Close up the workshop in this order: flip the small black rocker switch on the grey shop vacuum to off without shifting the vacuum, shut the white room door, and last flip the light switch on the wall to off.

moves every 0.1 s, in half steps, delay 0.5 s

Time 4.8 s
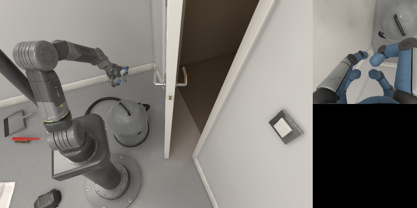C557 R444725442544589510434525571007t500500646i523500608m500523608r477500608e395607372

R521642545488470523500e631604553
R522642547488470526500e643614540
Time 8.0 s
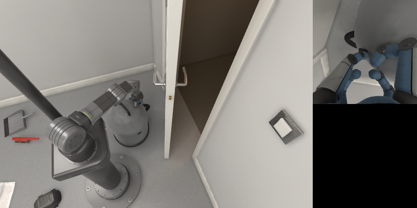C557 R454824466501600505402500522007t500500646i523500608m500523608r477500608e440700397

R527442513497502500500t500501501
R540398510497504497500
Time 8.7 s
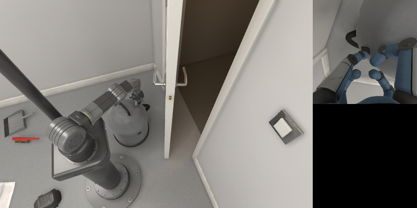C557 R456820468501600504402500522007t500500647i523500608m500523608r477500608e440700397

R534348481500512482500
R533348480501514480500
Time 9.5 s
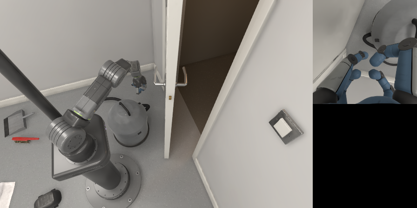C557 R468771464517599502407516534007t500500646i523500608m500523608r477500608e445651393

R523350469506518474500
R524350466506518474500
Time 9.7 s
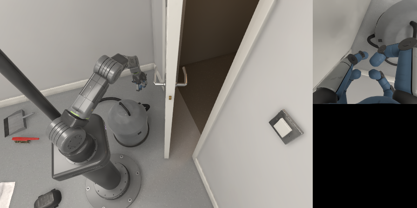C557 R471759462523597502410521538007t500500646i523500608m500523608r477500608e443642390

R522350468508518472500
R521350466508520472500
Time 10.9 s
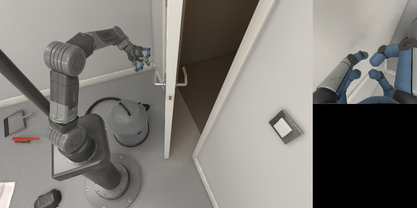C557 R484689446563578501441547566007t500500646i523500608m500523608r477500608e419605365

R535390446510516478500
R539406450510514478500
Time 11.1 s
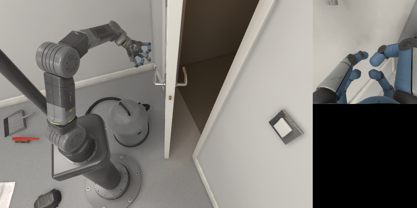C557 R485680443568574500447549569007t500500646i523500608m500523608r477500608e418604362

R541420456510514481500
R545436466508512482500
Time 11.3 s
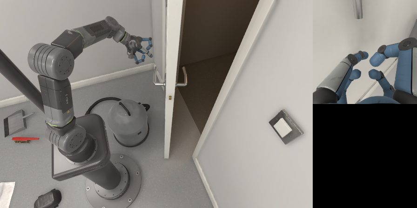C557 R489666438575567499456550574007t500500646i523500608m500523608r477500608e414600355

R546454474508512485500
R545470482507510486500
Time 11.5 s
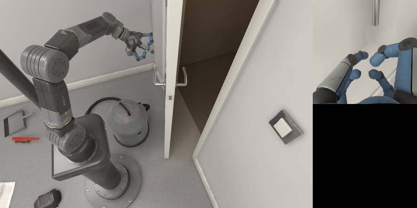C557 R491659435578563498461551577007t500500646i523500608m500523608r477500608e412599353

R543482489506508489500
R546492495505506490500
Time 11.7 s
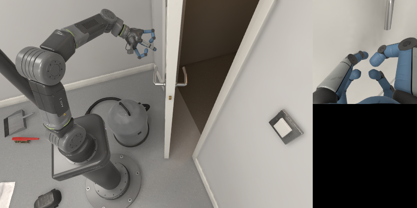C557 R495650430582558496468550580007t500500646i523500608m500523608r477500608e410598349

R549498495503504492500
R553500497503504492500
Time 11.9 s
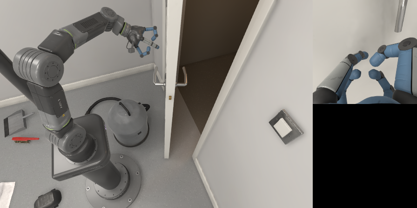C557 R498646428584554495473550582007t500500646i523500608m500523608r477500608e410598348

R558502497505504493500t500499501
R571500499506506492500
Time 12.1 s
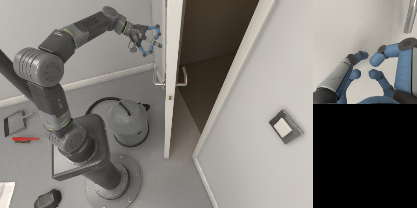C557 R502644427585552494477549584007t500500646i523500608m500523608r477500608e411598348

R578502501508506491500t500496503
R586502502506506489500
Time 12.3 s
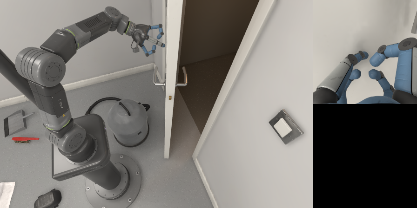C557 R505643426586550493479549585006t500501646i523500608m500523608r477500608e412598349

R595502503508508488500t500496502
R603502506508508488500t500496502
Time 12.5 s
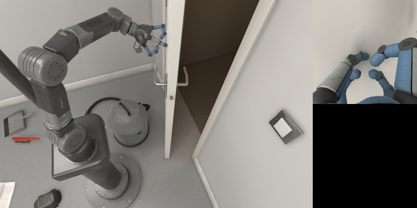C557 R508643426587549493480548585004t500503645i523500608m500523608r477500608e413598350

R606502509509508487500
R605502512508508485500t500496502
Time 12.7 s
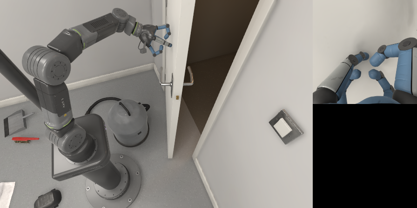C557 R515643426588547492483547587005t500502646i523500608m500523608r477500608e416600353

R601502513508506485500t500496502
R591502516509506487500t500499501
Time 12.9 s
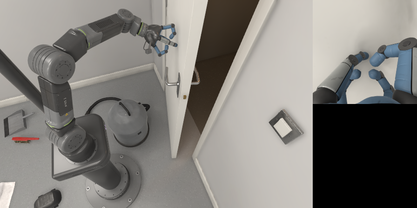C557 R522644427589544491486546588005t500502646i523500608m500523608r477500608e418601355

R580502516508504488500t500502499
R566502515506504492500
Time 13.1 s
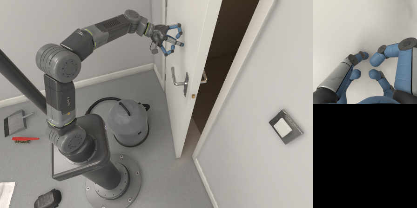C557 R530644427590541490490544589006t500501646i523500608m500523608r477500608e422604359

R556502513503502495500
R547500512
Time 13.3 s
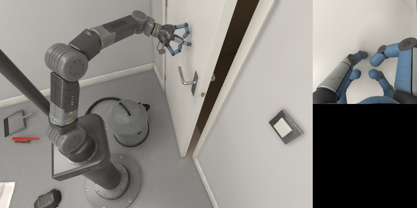C557 R538644428592538489493542590009t500498648i523500608m500523608r477500608e426607363

R542502512500500497500
R537500513
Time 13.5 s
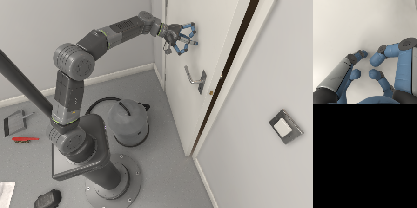C557 R543644429593536489495541591009t500498648i523500608m500523608r477500608e428608364

R537502513502500499500
hold
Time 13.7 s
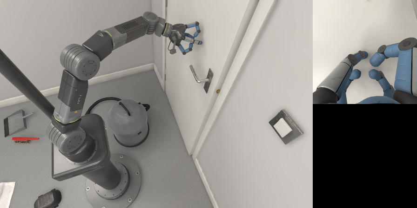C557 R549644430593534488497539592007t500499647i523500608m500523608r477500608e432611367

R524500506
hold
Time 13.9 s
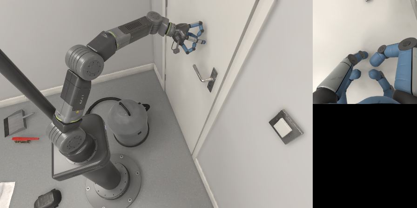C557 R553644431593533488498539592007t500500647i523500608m500523608r477500608e435615370

Rt500501500
hold
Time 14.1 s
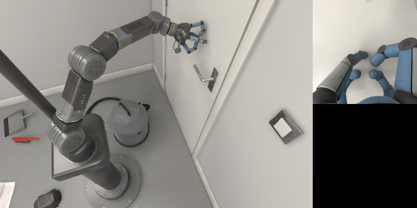C557 R555644432594533487499539592007t500499647i523500608m500523608r477500608e437617371

hold
R493502504
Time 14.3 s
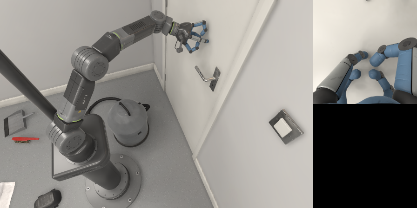C557 R556644432593533487499539592007t500500647i523500608m500523608r477500608e438618371

R472502495
R466494458e457454466
R469486413500500500500
R485476376
R499474358501502502500
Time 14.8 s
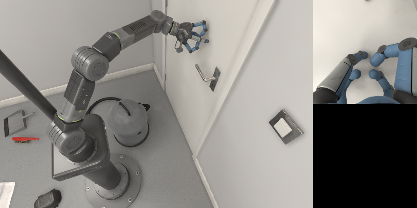C557 R556644432593533487499538592007t500500646i523500608m500523608r477500608e438617371

R508472350
R515472349501504502500
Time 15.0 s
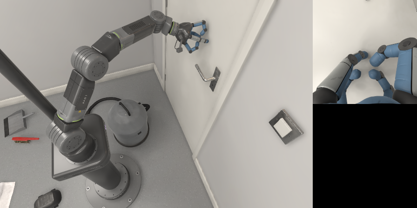C557 R554644432594533488499538592006t500500647i523500608m500523608r477500608e435615370

R519474348
R521474350500504500500
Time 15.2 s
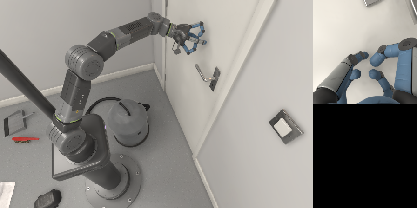C557 R552642425594533488499538592006t500500647i523500608m500523608r477500608e431610364

R524474350500504500500
R525474349
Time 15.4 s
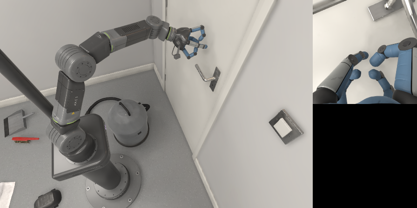C557 R552640414594533488499538592006t500500647i523500608m500523608r477500608e428605357

R526476350502504499500
R528476349502504499500
